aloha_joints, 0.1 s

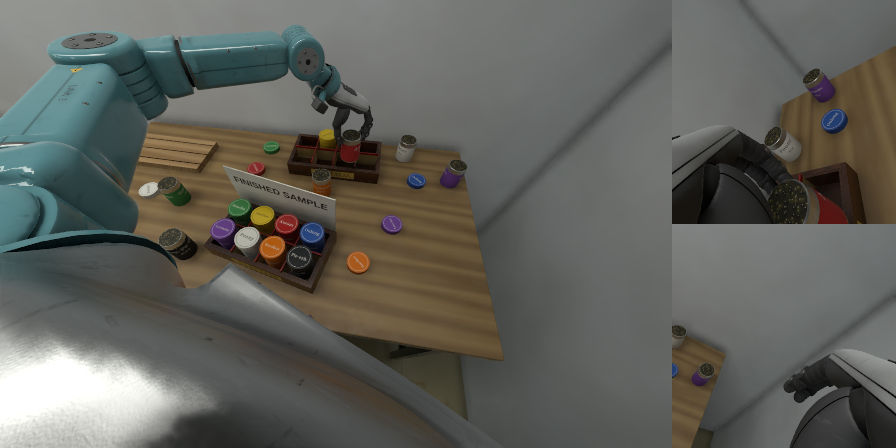R joints 120 31 -60 102 82 -114 66, 452 -137 454, 0 0 -100, 100 0 0, 96, tips 15 -12 123, 21 106 124, 4 106 125. L joints 95 56 -92 91 88 -49 0, 580 266 144, 1 1 -100, -82 58 0, 46, tips 15 -16 124, 21 -77 126, 4 -77 125. Torso joints 306. Base. Head 31 57. Camera 129 37 508, 47 29 -84, 52 -85 0
[1.661, 0.976, -1.604, 1.593, 1.528, -0.858, 0.003, 0.48, 0.015, -0.016, 0.124, 0.021, -0.077, 0.126, 0.004, -0.077, 0.125, 2.096, 0.540, -1.049, 1.776, 1.429, -1.993, 1.149, 1.00, 0.015, -0.012, 0.123, 0.021, 0.106, 0.124, 0.004, 0.106, 0.125, 0.306, 0.000, 0.000, 0.000, 0.549, 0.993]

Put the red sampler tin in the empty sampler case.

[1.661, 0.899, -1.584, 1.391, 1.524, -0.872, 0.009, 0.33, 0.016, -0.023, 0.123, 0.020, -0.072, 0.125, 0.004, -0.075, 0.125, 2.096, 0.541, -1.048, 1.776, 1.430, -1.993, 1.149, 1.00, 0.015, -0.012, 0.123, 0.021, 0.106, 0.124, 0.004, 0.106, 0.125, 0.306, 0.000, 0.000, 0.000, 0.551, 0.991]
